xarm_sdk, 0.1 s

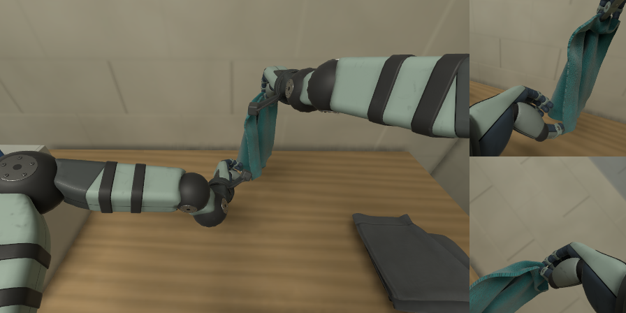R 663 -80 488, 56 8 -82, 81 14 57, 0, tips 15 40 101, 17 52 106, 2 49 105, -11 44 102. L 583 -24 303, 53 -69 -49, -82 -57 -9, 32, tips 13 -17 105, 17 -61 105, 4 -62 105, -10 -62 103. Base. Head 0 40. Camera 140 0 731, 76 0 -65, 0 -100 0
right.set_servo_cartesian([662.8, -80.3, 488.1, 145.4, 0.6, 99.2])
right.set_gripper_position(0)
right.move_thumb(15.0, 40.2, 101.0)
right.move_index(16.8, 51.7, 105.9)
right.move_middle(2.2, 49.3, 104.9)
right.move_ring(-10.7, 43.8, 102.0)
left.set_servo_cartesian([583.0, -24.1, 303.0, -169.8, -60.3, -64.3])
left.set_gripper_position(339)
left.move_thumb(12.6, -16.9, 104.6)
left.move_index(17.3, -61.4, 105.5)
left.move_middle(3.6, -62.0, 105.2)
left.move_ring(-10.1, -62.2, 102.6)
base.move(0.0, 0.0, 0.0)
head.move(-0.1, 40.1)

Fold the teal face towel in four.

right.set_servo_cartesian([662.8, -80.4, 488.3, 145.4, 0.6, 99.3])
right.move_thumb(17.2, 65.6, 84.0)
right.move_index(16.8, 27.9, 94.9)
right.move_middle(3.6, 38.9, 100.0)
right.move_ring(-10.7, 43.7, 102.0)
left.set_servo_cartesian([587.5, -29.9, 298.1, -169.7, -60.2, -64.3])
left.set_gripper_position(333)
left.move_thumb(12.7, -16.6, 104.6)
left.move_index(17.0, -62.1, 105.5)
left.move_middle(3.6, -61.0, 105.2)
left.move_ring(-10.2, -62.1, 102.6)
